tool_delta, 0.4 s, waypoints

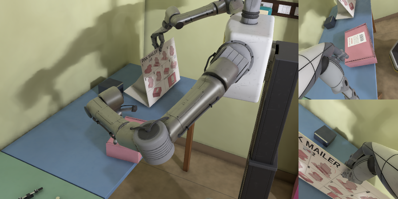R 87 760 1898, 17 98 -9, -87 19 45, 0, tips 17 44 134, 25 57 135, 6 57 135, -12 57 130. L -107 848 1143, 2 99 -16, 8 -16 -98, 104, tips 9 10 133, 25 -112 135, 7 -113 135, -11 -113 131. Base. Camera 1051, 2 51 86, 100 -3 0

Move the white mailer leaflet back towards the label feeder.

R500515514505500500500t503532484i496478489m499490495r500498499 L500500500t500500500i500499500m500500500r500500500 B500500500
